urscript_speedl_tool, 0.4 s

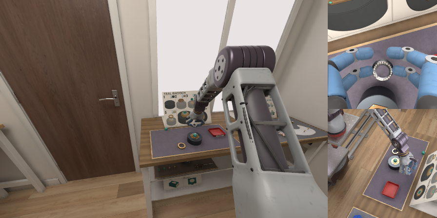R 234 469 721, 3 92 39, 100 0 -8, 18, tips 18 -20 129, 18 14 128, -18 24 131, -18 -24 131. Camera 1332, 0 43 90, 100 0 0

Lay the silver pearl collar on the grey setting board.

speedl(in_tool([-0.015, 0.000, 0.049, 0.00, 0.00, 0.00]), a=5)
rq_move(218)
set_thumb([0.000, 0.000, 0.000])
set_index([0.000, 0.000, 0.000])
set_middle([0.000, 0.000, 0.000])
set_ring([0.000, 0.000, 0.000])
